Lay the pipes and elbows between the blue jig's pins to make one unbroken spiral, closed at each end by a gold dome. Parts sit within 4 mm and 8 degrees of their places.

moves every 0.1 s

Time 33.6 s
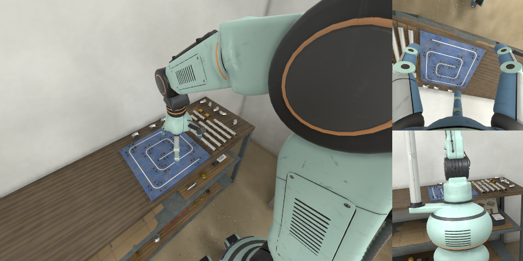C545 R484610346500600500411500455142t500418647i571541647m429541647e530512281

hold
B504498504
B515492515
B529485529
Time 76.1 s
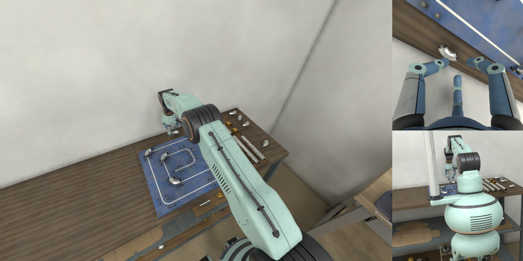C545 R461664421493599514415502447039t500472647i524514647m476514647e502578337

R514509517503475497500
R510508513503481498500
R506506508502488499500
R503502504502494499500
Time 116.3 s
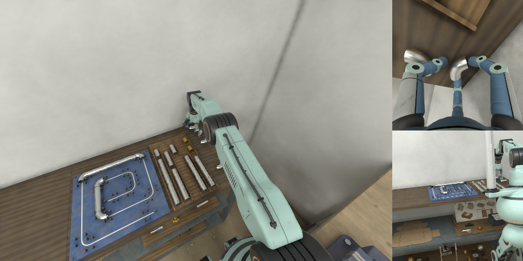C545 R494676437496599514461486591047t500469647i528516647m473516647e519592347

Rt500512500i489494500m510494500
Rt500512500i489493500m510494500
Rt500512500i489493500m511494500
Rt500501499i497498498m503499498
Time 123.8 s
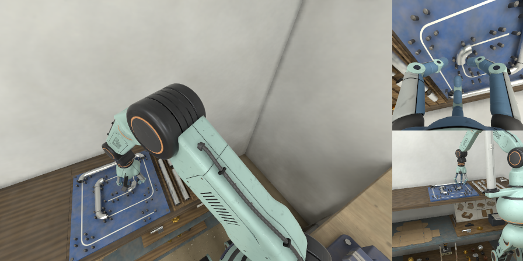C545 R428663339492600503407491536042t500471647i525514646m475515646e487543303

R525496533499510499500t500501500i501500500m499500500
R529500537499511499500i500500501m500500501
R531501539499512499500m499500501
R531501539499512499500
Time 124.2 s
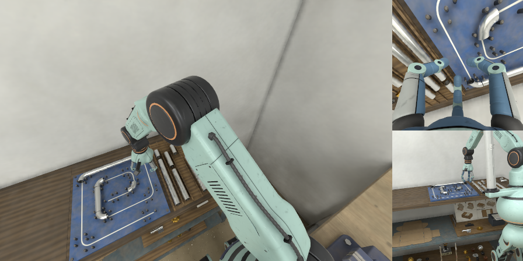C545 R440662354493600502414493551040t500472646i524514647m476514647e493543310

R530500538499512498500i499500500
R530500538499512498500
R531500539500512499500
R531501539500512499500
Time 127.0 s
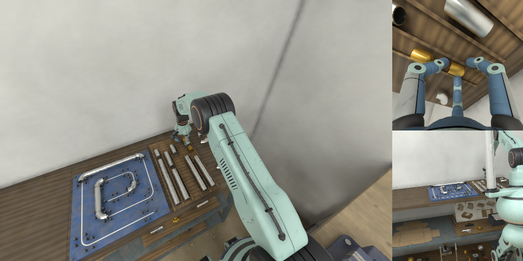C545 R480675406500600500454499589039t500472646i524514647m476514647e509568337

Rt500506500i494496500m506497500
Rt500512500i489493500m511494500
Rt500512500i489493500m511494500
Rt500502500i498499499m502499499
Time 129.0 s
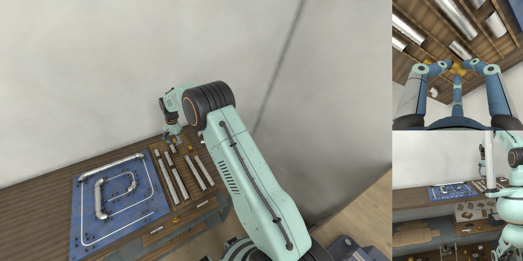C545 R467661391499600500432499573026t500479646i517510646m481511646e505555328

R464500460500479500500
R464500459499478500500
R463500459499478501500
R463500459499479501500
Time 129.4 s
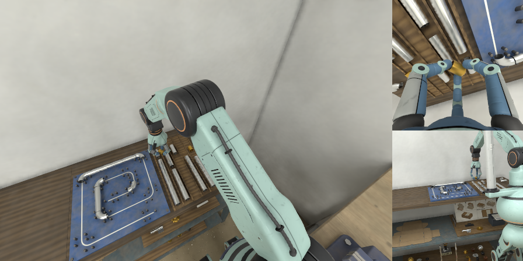C545 R451661373499600500412499547026t500479646i517510646m481511646e497550320

R463500460500479501500t500504499m508496497
R464500460500479501500t500503499m507496497
R464500459500479500500
R463500460500479500500
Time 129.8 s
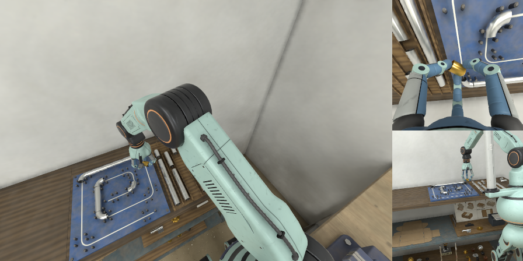C545 R434661356499600500401499517026t500479646i517510646m481510646e490548311

R464500460499479501500
R463501459499478501500
R463503459500478501500
R463505459500478501500
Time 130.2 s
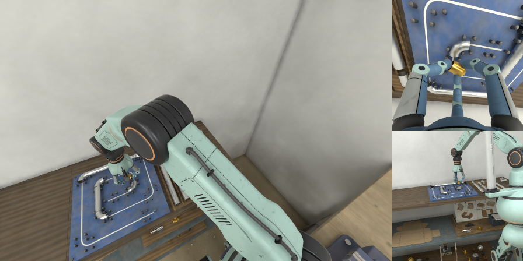C545 R418662338498600500401498484026t500479646i517510646m481510646e482550303

R464507459500479501500
R468507465500482501500
R472507470500484500500
R479505477500488500500
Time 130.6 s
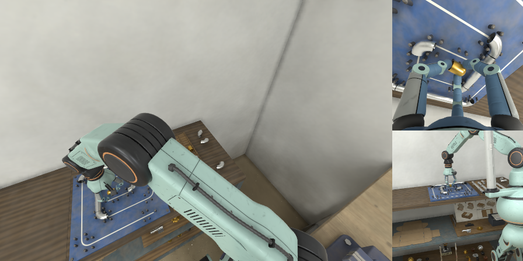C545 R405665323498600499409498458026t500479646i517510646m481510646e473555296

R487504485500492501500
R493501493499496501500
R498500498
Ri495499498m508496496
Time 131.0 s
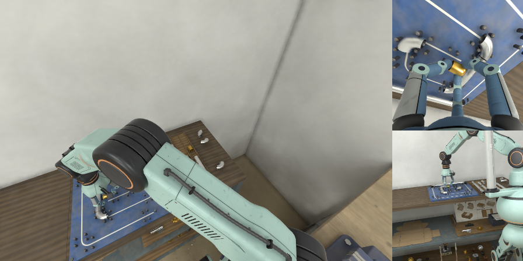C545 R402666320498600499411497454026t500479646i517510646m481510646e471557294

hold
hold
hold
hold
R501500501
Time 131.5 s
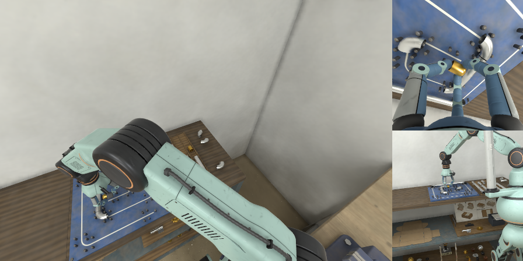C545 R402666320498600498411497454026t500479646i517510646m481510646e471556294

hold
hold
hold
R500505500501497500500
R500510500501494500500
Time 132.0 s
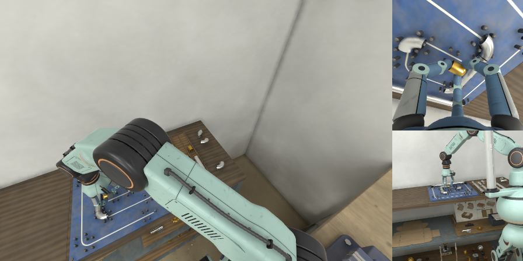C545 R402667320498600499412498452026t500479646i517510646m481510646e471557294

R499512500
R499511500
R500511500
R500509500
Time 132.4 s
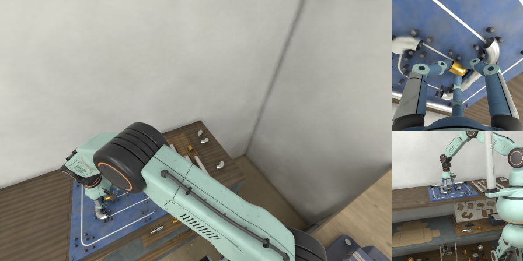C545 R402672320498600499414498449026t500479646i517510646m481510646e470560295

R500506500
R500504500500499500500i497499499m506497498
Rt500501500i499500500m502499500
Rt500499500i501501500m499501500
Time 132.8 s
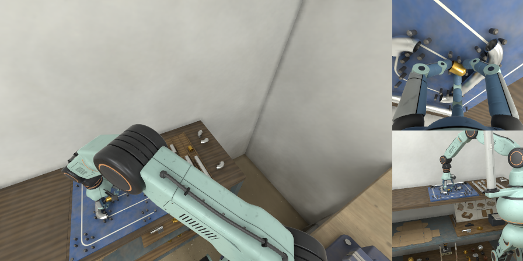C545 R402674320498600499414498448026t500479646i518510646m481511646e469561295

Rt500496500i503502500m497502500
Rt500496500i503502500m497502500
hold
Rt500498500i503502500
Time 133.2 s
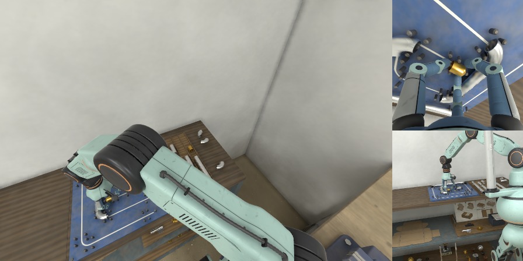C545 R402674320498600499414498448034t500475646i521512646m478512646e469561295

Rt500498500i503502500m499501500
Rm499501500
Rm499501500
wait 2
R500495500
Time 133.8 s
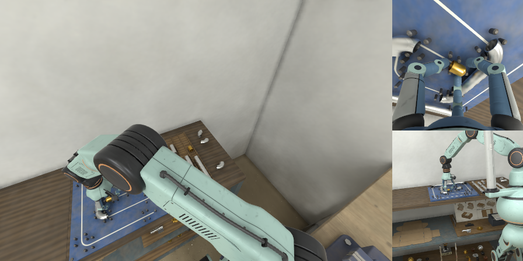C545 R402674320498600499414498448038t500473646i523514646m477513646e469561295

R500489500
R502483502
R505480505t500498500i502501500m498501500
R512480513500501499500
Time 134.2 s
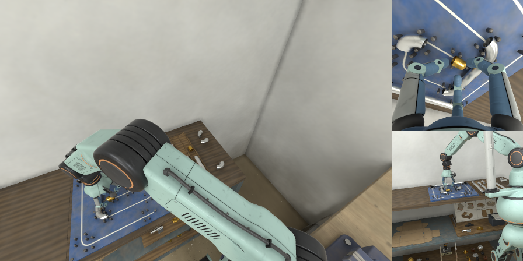C545 R403667321498600499414498448039t500473646i524514646m476514646e471557295

R518483521
R525490529500501500500
R531497534
R534500539500501499500
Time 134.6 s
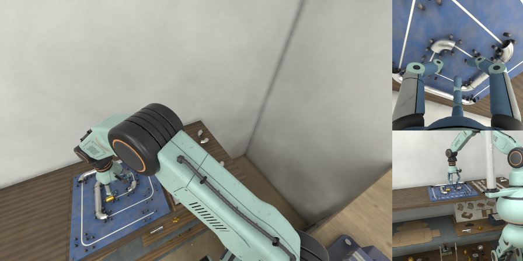C545 R414662333498600499414498450042t500471646i525515646m475514647e478551300

R536501541
R537500541500501500500
R537499541501502500500
R537500542
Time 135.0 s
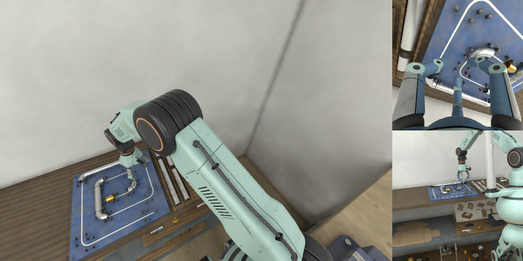C545 R430662351498600499413498451042t500471646i525515646m475514647e486549309

R536500541500501499500
R536500541500501499500
R536501541501501499500
R537504541
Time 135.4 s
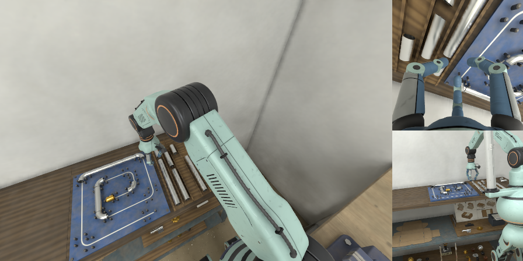C545 R446663369499600500412499453042t500471646i525515646m475514647e494550317

R536507540500501500500
R532508536500502500500
R527507531
R521507523501501499500
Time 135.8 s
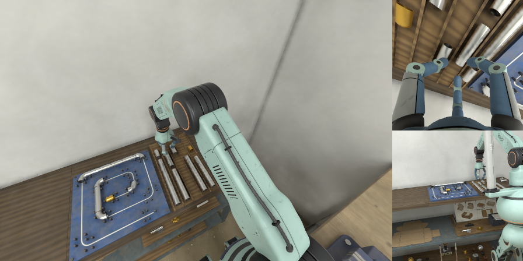C545 R460666385499600499411499454042t500471646i525515646m475514647e500555326

R514505515
R506502508
hold
R500500500
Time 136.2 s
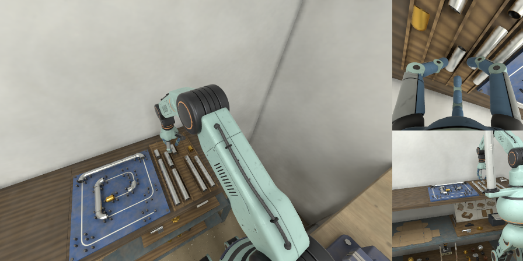C545 R464667390500600500411500455042t500471646i525515646m475514647e502557328

hold
R500501499
R500505500
R500509500
R500512500
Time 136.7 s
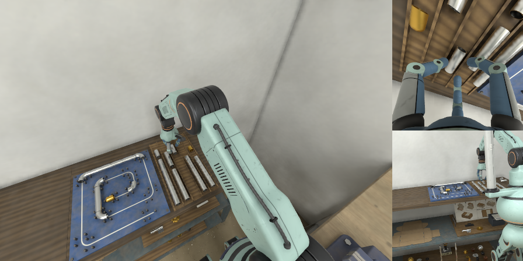C545 R464669390500600500411500455042t500471646i525515646m475514647e502558328

R500513500
R500512500
R500508500
R500504500
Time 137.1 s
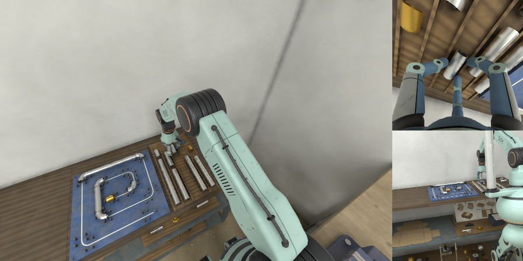C545 R464674389500600500411500455042t500471646i525515646m475514647e501561329

R500502500
hold
Rt500511500i491494500m510495500
Rt500501500i497498499m503498499
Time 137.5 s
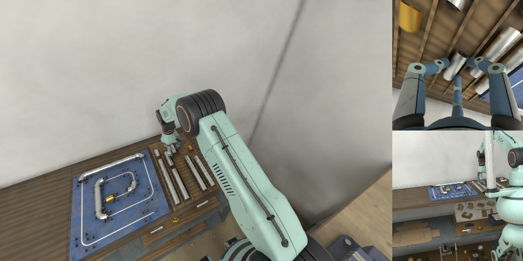C545 R464674390500600500411500455035t500475646i522513647m478513647e501561330

Rt500505498i492495497m509495497
R500501500t500508496i489493494m511493494
Rt500510496i488493494m512492494
Rt500511496i490493495m510493495
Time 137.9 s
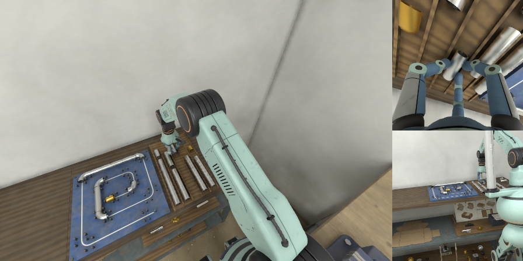C545 R464674390500600500411500455023t500475645i514511643m487510643e501561330

Ri493494497
Rt500511496
hold
R500497500
R500492500
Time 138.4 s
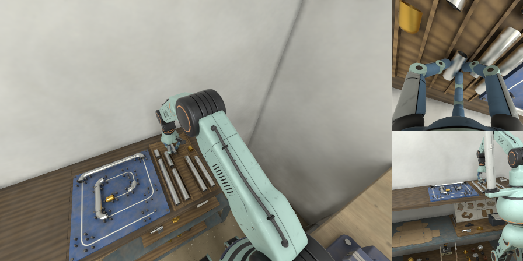C545 R464674390500600500411500455021t500476645i511511643m488511643e501561329

R499485499
R498480497500502500500
R494476492501506501500
R488475485502511502500
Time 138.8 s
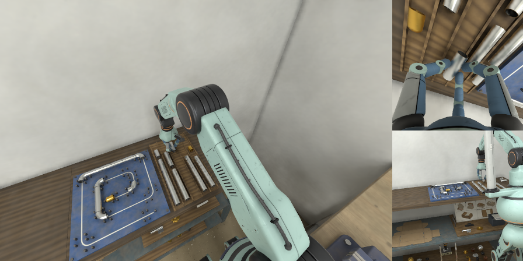C545 R463666388499600501409500459021t500476645i511511643m488511643e502555326

R481480477502516503500
R477489471502521503500
R473496467502524504500
R471498464502526506500
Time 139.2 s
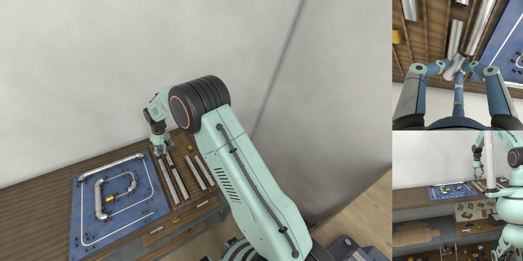C545 R453660376495600506401496487021t500476645i511511643m488511643e499546318

R470499462502527506500
R470499462501527506500
R469499462501527507500
R469499462501527508500
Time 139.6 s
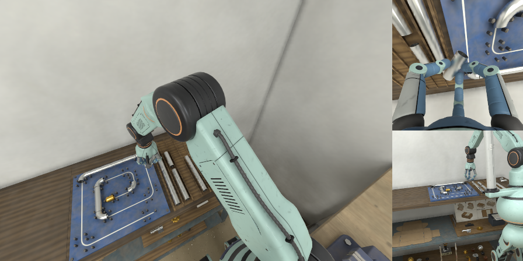C545 R439660360489599512405486528021t500476645i511511643m488511643e495541309

R470500462500527508500
R470500462499527508500
R470501463499527509500
R470504462499527509500
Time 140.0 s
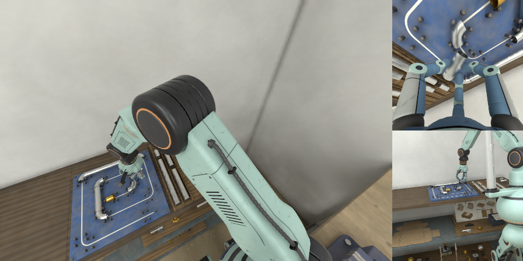C545 R426660343483597518426475563021t500476645i511511643m488511643e489539300

R472506464499525509500
R474508467498523509500
R480507475498518507500
R487505483499512505500
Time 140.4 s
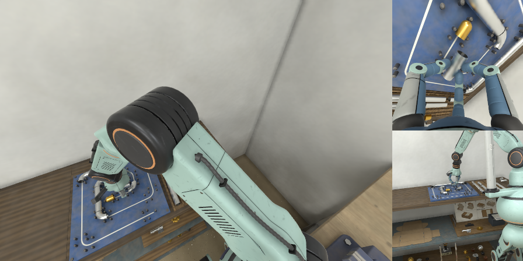C545 R415663329478595522454470583021t500476645i511511643m488511643e483540293

R492503490499508503500
hold
hold
hold
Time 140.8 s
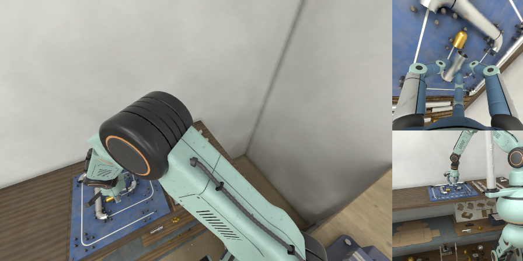C545 R412664327477595523460469587021t500476645i511511643m488511643e482541292

R500503500500499501500
R500505500
R500506500
R500505500
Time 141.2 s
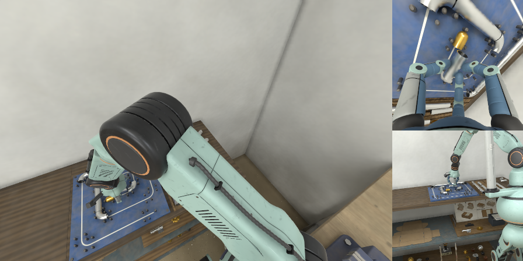C545 R412666327476594523460469586021t500476645i511511643m488511643e481542292

R501504500
R503503501
R502502501500500499500
R500503500501500498500
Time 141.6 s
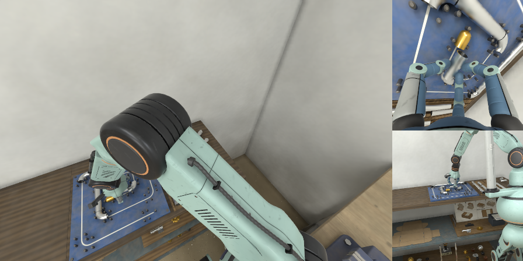C545 R413667327477595523460469586021t500476645i511511643m488511643e481543293

R498507499503500495500
R497510499504500493500
R498511499503500494500
R499509499
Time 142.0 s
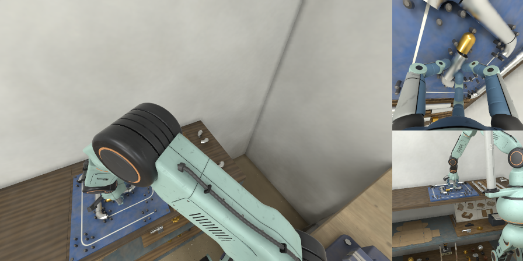C545 R413671327485595527457469585021t500476645i511511643m488511643e477547292

R500505499501500499500
R500502500
R500501500t500507498i500496499m501496499
Rt500501500i507500502m493500502
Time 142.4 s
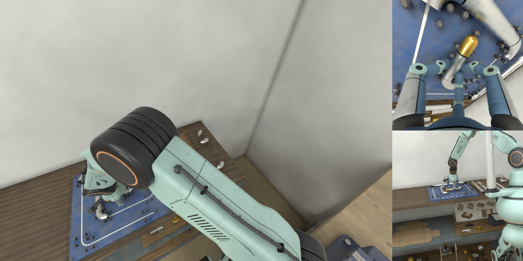C545 R412672327485595528457469585021t500476645i511511643m488511643e476548292

Rt500497501i512503504m488503504
Rt500496501i513504504m487504504
Ri512503503m488503503
Ri512503503m489503503
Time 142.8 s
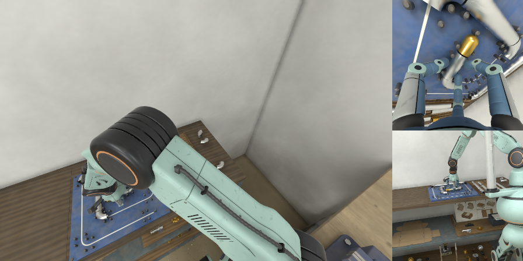C545 R412672327485595528457468585032t500472647i518512645m481512645e476548292

Ri512504503m489503503
Ri512504503m489504503
Ri513505503m489505503
Ri513505503m488505503
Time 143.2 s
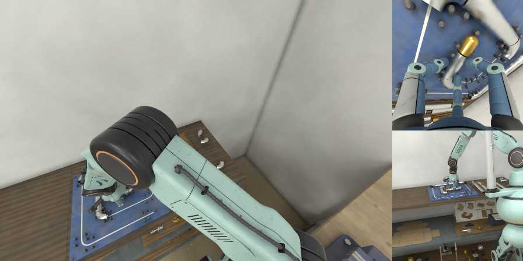C545 R412672327485595528457468585039t500472647i526514646m478512645e476547292

Ri513505503m488505503
Ri499500500m488506503
R501502502i493498499m488506504
R501498502i492497499m488507504
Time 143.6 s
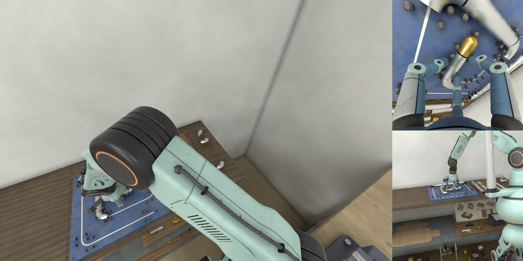C545 R412672327485595528457468585042t500471647i528515647m476512646e476548291

R501492502i495498499
R502485503499500500500m497503501
R505480505t500495500i504503500m502500499
R513478510499500499500m504499498
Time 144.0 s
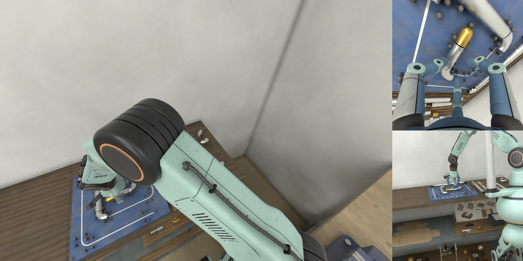C545 R414665328486595527457469585049t500469647i526515647m468518648e479544291

R521479517498500499500
R529487524497500499500
R536496529497499498500
R540501532497499498500
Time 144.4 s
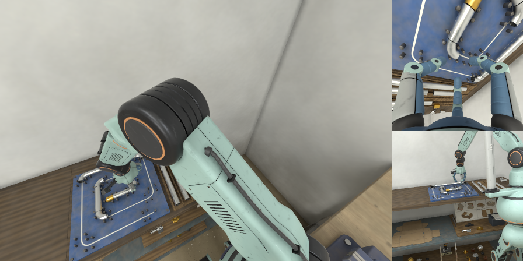C545 R428660339487596523455474586051t500467647i529517647m471517647e488538296

R542502534497500498500
R542501534497500498500
R543501534497500497500
R543501534497500497500
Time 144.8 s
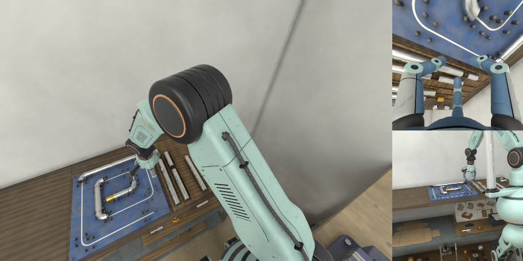C545 R447661354490598519455479587051t500467647i529517647m471517647e496536304

R543501535496499498500
R542501534497499498500
R542501534497500498500
R543501535497500497500
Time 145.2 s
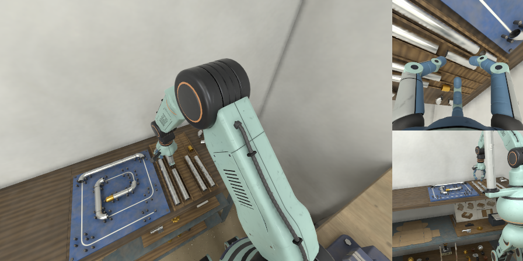C545 R466661369492599513454485587051t500467647i529517647m471517647e505536312

R542501535497500497500
R541501534497499498500
R542502533497499498500
R542504533497500498500
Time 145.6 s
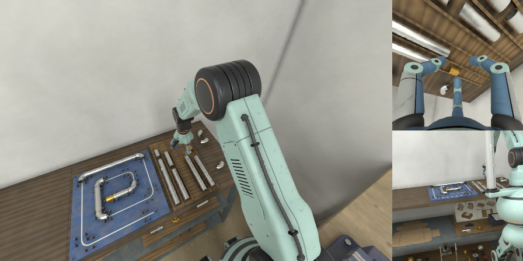C545 R484662383495600508452491587051t500466647i529517647m471517647e513540320

R542506534497500498500
R542508534497500498500
R541509533497500497500
R538509530497500497500
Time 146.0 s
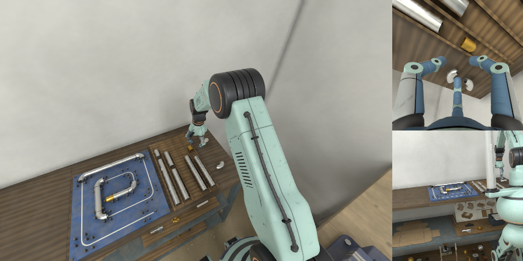C545 R503665398498600503452497588051t500466647i529517647m471517647e520548330

R533509527498499498500
R523507519499499499500
R515505512
R508502506
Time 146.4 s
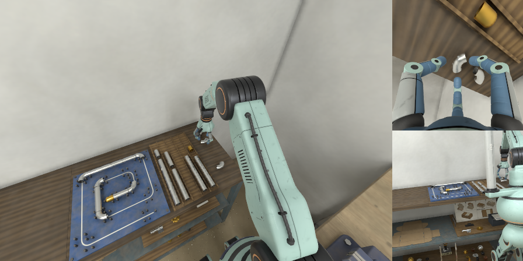C545 R512668405499600500451499587051t500466647i529517647m471517647e525555336

hold
hold
hold
hold
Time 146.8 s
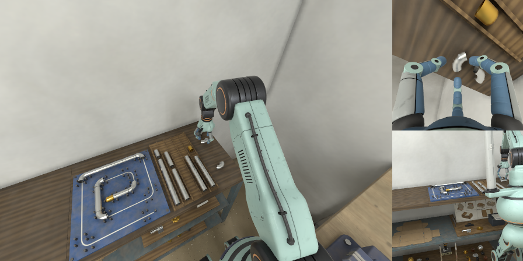C545 R512668406500600501451499587051t500466647i529517647m471517647e526555336

R499506500500498500500
R499512501499496500500
R499514501
R500514500500499500500
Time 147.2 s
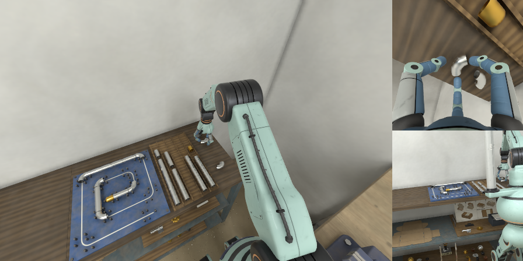C545 R512673406500600500448500585051t500466647i529517647m471517647e525558338

R500511500
R500509500
R500506500
R500503500
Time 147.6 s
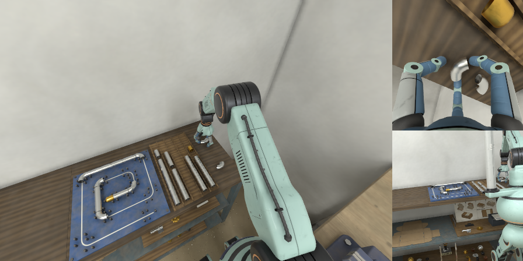C545 R512676406500600500448500585051t500466647i529517647m471517647e525560339

hold
hold
Rt500512500i489494500m511494500
hold
Rt500513500i489493500m511494500
